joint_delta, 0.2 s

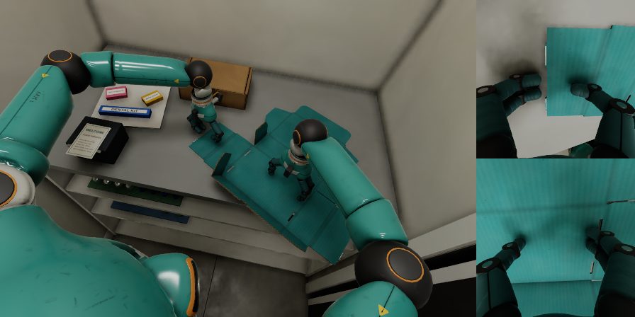R joints 98 29 -83 68 -87 80 -32, 545 -27 18, 2 -1 -100, 0 -100 1, 97, tips 0 -57 145, 12 57 146, -12 57 146. L joints 78 66 -70 88 -87 78 -52, 514 280 7, -1 -10 -100, 1 -100 10, 40, tips 0 30 129, 12 -27 131, -12 -28 130. Torso joints 471. Base. Camera 156 -113 667, 45 32 -83, 66 -75 7

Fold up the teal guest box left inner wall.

R492493491492492494498485t500502501i500498501m500497501 L501497500495499500498501t500500500i500500500m500500500 T499 B500500500
